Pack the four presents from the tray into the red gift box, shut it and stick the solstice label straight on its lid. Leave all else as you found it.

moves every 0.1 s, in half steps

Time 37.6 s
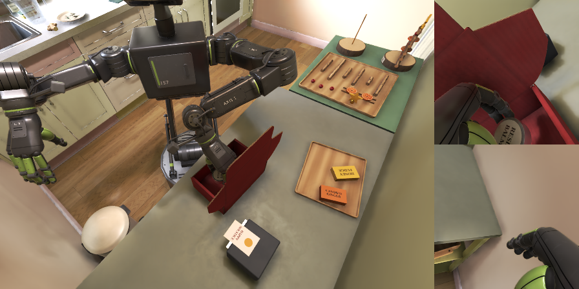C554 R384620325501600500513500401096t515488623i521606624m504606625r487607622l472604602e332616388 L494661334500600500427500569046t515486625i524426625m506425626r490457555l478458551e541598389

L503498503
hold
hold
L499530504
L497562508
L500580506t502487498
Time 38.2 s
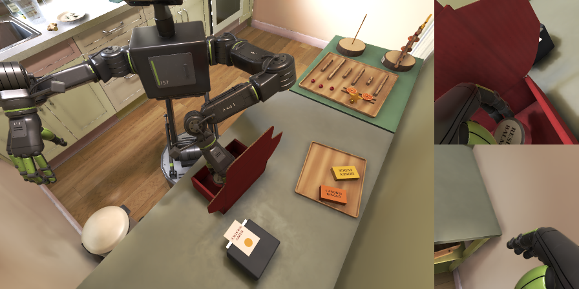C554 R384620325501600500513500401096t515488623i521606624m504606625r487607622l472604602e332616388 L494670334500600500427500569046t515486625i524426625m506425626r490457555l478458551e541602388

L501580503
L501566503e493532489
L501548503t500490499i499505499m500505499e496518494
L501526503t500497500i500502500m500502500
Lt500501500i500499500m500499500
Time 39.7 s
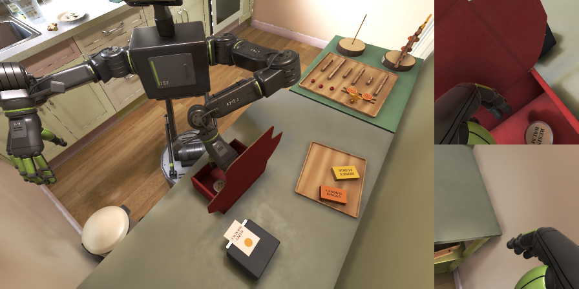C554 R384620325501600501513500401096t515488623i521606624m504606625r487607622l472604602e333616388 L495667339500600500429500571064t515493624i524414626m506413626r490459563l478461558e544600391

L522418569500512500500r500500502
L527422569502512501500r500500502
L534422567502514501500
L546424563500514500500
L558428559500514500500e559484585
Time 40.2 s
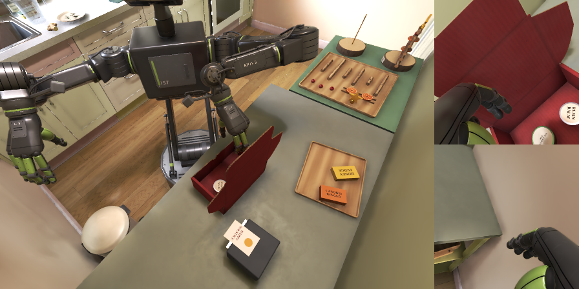C554 R384620325501600501513500401096t515488623i521606624m504606625r487607622l472604602e332616388 L505644358500600499440501580065t515493624i524414626m506413626r490460566l479460559e559592408

L569434552502516501500l500501500
L577440546503516499500
L587446543503516499500
L590452538500516500500
L596464534500516500500
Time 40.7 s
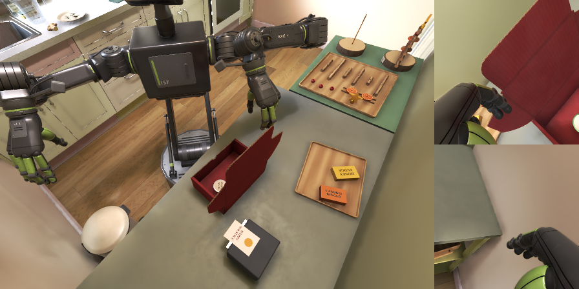C554 R385620325501600500513500401096t515488623i521606624m504606625r487607622l472604602e332616388 L528629370500600499453500588065t515493624i524414626m506413626r490460566l479461559e575597434

L602480530501518498500
L606500518501518498500
L605520509501518498500
L602532500501516498500
L598540494501516498500
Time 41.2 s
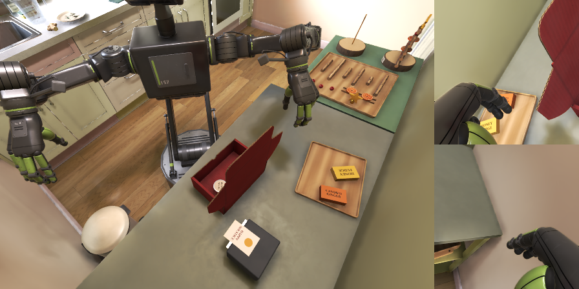C554 R385620325501600500513500401096t515488623i521606624m504606625r487607622l472604602e332616388 L556633372500600500468500595065t515493624i524414626m506413626r490460566l479461559e581614456

L594544486501516498500
L590546479500514500500
L587550471500512500500
L580554465499512497500
L577554461499512497500
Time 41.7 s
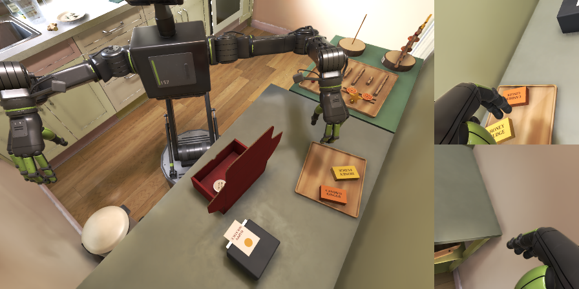C554 R385620325501600500513500401096t515488623i521606624m504606625r487607622l472604602e332616388 L580647365499600500480500598065t515493624i524414626m506413626r490460566l479461559e581620461

L576554459499512497500
L575552456499512497500
L574552454500510500500
L570552453500510500500e497480442
L566550451498512499500e494478434
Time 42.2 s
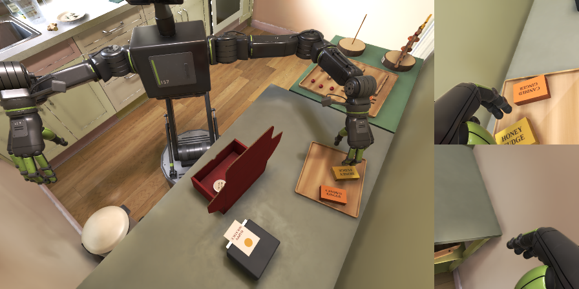C554 R385620325501600500513500401096t515488623i521606624m504606625r487607622l472604602e332616388 L601662353499600501490499600065t515493624i524414626m506413626r490460566l479461559e581617451

L558540457499510497500e492486432
L545530467499508497500
L521516482
hold
hold
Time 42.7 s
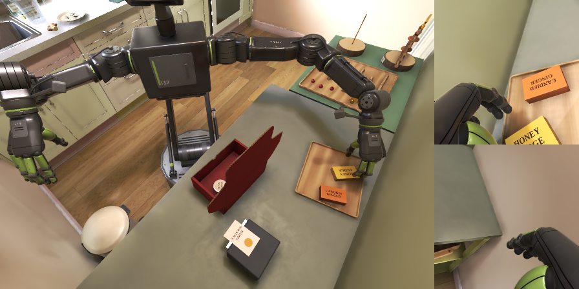C554 R385620325501600500513500401096t515488623i521606624m504606625r487607622l472604602e333616388 L610668347500600500495500600065t515493624i524414626m506413626r490460566l479461559e579615439

hold
hold
hold
L496496499
L496496501
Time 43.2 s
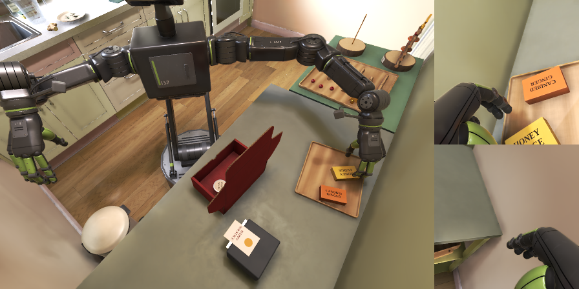C554 R385620325501600500513500401096t515488623i521606624m504606625r487607622l472604602e333616388 L609668347500600500495500600065t515493624i524414626m506413626r490460566l479461559e579615439

hold
hold
hold
L499520502
L499544502
L499552502
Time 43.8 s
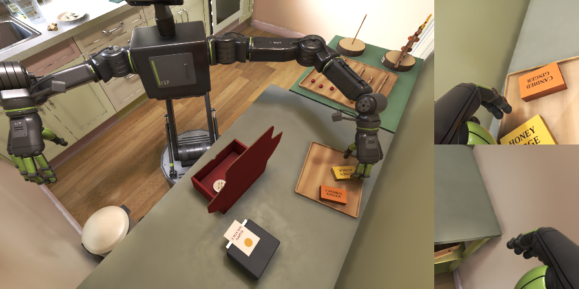C554 R385620325501600500513500401096t515488623i521606624m504606625r487607622l472604602e333616388 L609671347500600500495500600065t515493624i524414626m506413626r490460566l479461559e579617439

L499548502500502500500
L499542504
L499534504t500495500i500504500m500505500
L499518502
L497506501t500495500i500504500m500505500
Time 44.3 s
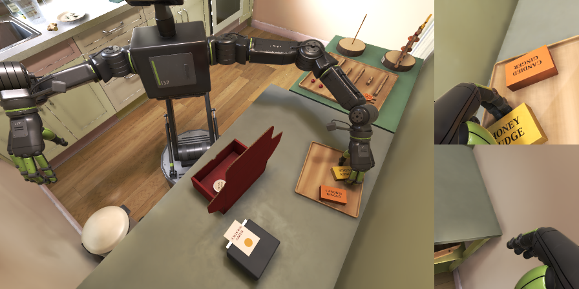C554 R385620325501600500513500401096t515488623i521606624m504606625r487607622l472604602e333616388 L609684347500600500496500600058t515490624i524417626m506417626r490460566l479461559e579620437

L497500501t500496500i500505500m500506500
Lt500496500i500505500m500506500
Lt500496500i500505500m500506500
Lt500501500i500505500m500501500
Lt499500500i500501500m500502499
